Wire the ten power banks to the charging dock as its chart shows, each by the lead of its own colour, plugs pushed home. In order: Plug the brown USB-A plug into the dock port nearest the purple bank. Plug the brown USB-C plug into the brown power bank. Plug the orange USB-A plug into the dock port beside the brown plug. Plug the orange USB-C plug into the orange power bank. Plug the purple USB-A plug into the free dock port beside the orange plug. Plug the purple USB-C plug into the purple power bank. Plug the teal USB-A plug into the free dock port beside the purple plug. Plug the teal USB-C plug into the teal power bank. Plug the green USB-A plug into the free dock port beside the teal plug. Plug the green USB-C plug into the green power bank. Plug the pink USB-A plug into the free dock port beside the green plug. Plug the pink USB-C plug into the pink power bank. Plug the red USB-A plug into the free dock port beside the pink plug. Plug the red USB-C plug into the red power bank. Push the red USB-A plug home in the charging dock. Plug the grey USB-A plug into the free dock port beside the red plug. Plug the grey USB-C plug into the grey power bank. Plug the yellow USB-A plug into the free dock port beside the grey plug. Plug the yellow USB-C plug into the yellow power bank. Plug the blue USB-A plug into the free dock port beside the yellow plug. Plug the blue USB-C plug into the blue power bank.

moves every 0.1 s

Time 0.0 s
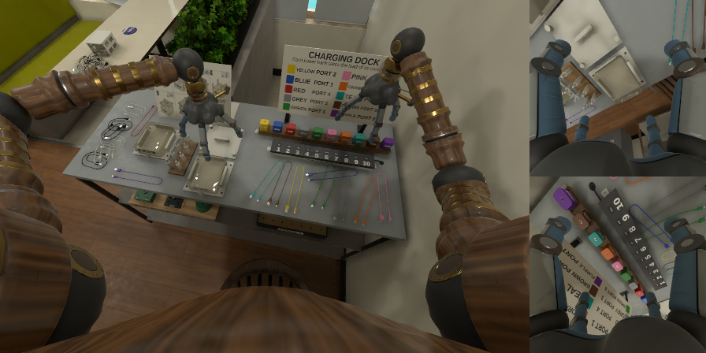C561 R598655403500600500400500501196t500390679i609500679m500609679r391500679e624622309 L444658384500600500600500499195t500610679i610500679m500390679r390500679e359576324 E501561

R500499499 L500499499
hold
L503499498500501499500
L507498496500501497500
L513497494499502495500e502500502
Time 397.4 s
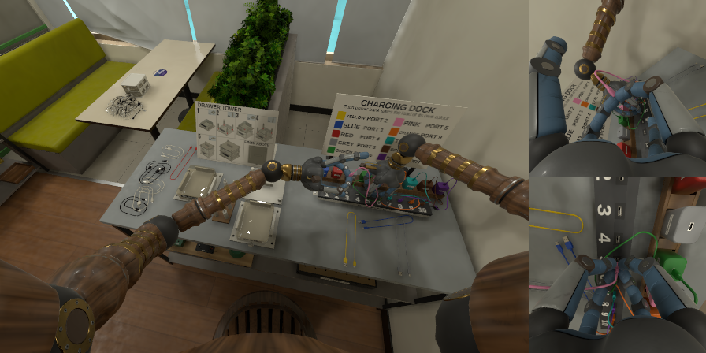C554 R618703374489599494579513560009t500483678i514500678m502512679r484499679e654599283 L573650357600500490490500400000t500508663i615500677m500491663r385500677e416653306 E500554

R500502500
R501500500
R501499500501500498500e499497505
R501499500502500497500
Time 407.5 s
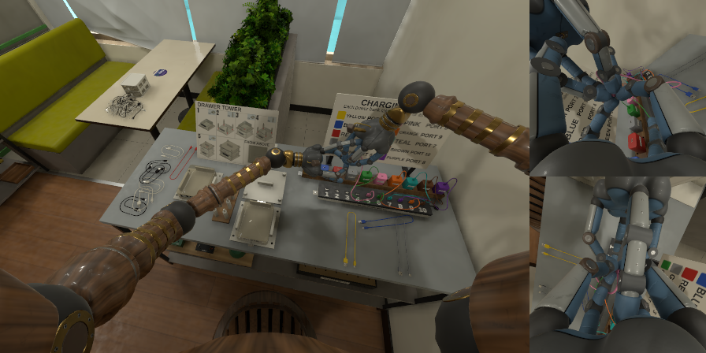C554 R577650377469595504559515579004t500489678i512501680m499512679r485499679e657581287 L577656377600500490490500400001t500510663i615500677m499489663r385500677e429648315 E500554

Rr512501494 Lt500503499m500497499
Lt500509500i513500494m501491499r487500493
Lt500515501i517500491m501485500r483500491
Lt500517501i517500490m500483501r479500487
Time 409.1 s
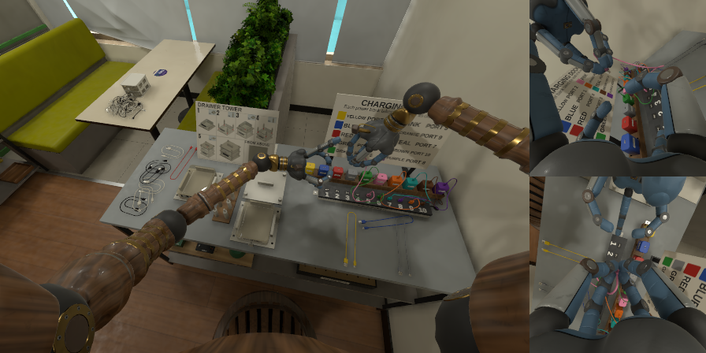C554 R583650377470595504559515579002t500490678i511502679m498511678r485497679e659581285 L565664378600500490490500400040t500530663i647500656m500470663r354500658e424652310 E500554

R549509504498500496500 L552509488
R557513506498498495500 L555509487i499500501
R559516509498496494500t500507496i487498493m502489494r513503493e500498502 L545507490e535494508
R556518513499493492500t500508496i485498492m502487493r515503492e497495510 L527503493e523494506
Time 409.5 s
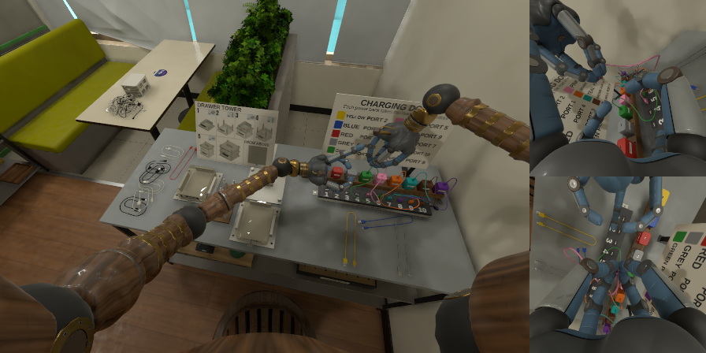C554 R606657380475597500558515580002t500490678i511502679m498511678r485498679e659580282 L586668374599500489489500401040t500530663i646500657m500470663r354500658e438650313 E500554

R552520517500489489500t500509495i484498491m502486492r516502491e494496517 L509500497e511497503
R548523521502486488500e491499521
R543527525503482487500e488502525
R535529523503483488500i484498490e487506524
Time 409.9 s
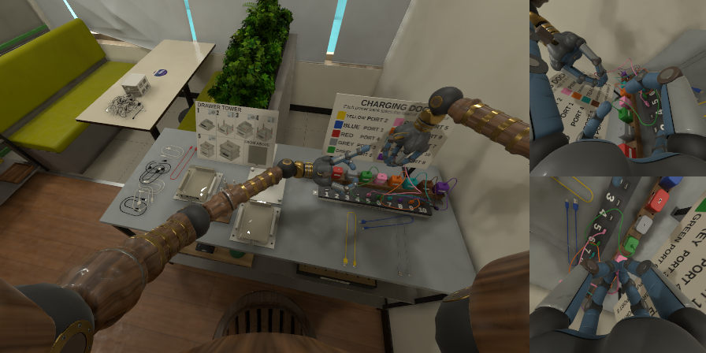C554 R629667389491600498541506591001t500490678i511502679m498511678r486497679e656579289 L589668373600500490490500400040t500530663i646500658m500470663r354500658e440649313 E500554

R522531517503487491500e488511520
R511532509503492494500e491514512
R503530503
R498525500
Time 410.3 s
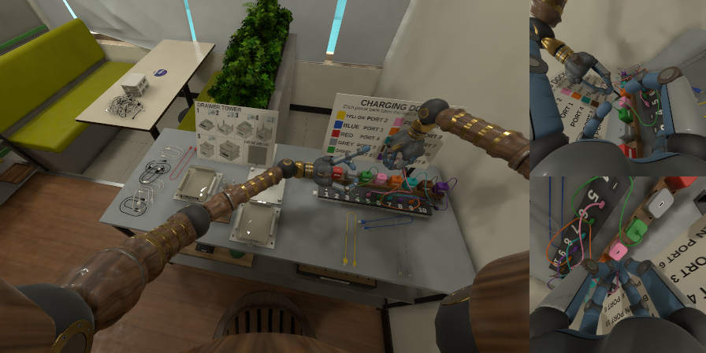C554 R636680394499600499529501596001t500490678i511502679m498511678r486497679e652584294 L589669373600500490490500400040t500530663i646500658m500470663r354500658e440649313 E500554

R497517499t500507496i486498492m502488493r514503492
R498509499t500506497i489498494m502490494r512503494
hold
hold
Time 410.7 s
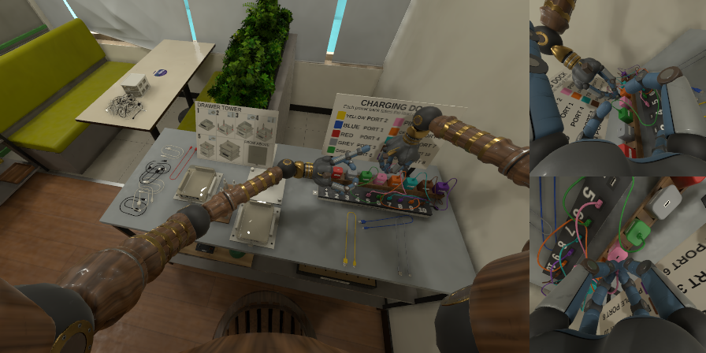C554 R636687394499600500529500596002t500490678i511502679m498511679r485497679e652588294 L589669373600500490490500400040t500530663i646500658m500470663r354500658e440649313 E500554

Ri488498493
hold
hold
R499499499
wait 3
R498505497505497501500
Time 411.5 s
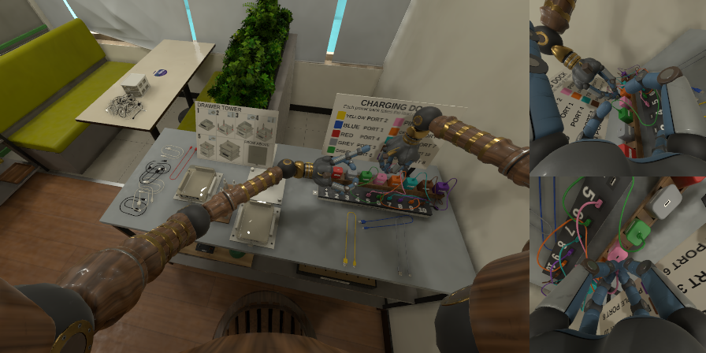C554 R636687395499600500529500596002t500490678i511502679m498511679r485497679e652588294 L589669373600500490490500400040t500530663i646500658m500470663r354500658e440649313 E500554

R497511495510495503500
R498514494512497505500
R500512494512500505500e507518472
R500509496508500503500t500508496i486498492m502487493r515503492e503513483
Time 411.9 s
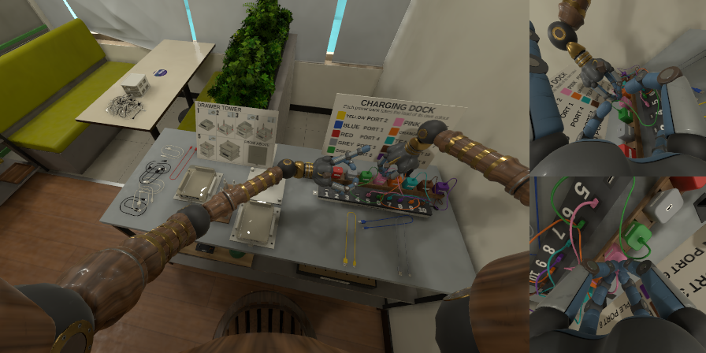C554 R636692394494599513525488596002t500490678i511502679m498511679r485497679e655594282 L589668373600500490490500400040t500530663i646500658m500470663r354500658e440649313 E500554

R499505498t500507496i487498493m502489494r513503493e499509495
R500502499501500501500t500506496i488498493e499503500
R501501498t500507496i487498493e499501502
R501500497499500499500i485498492m502487493r515503492
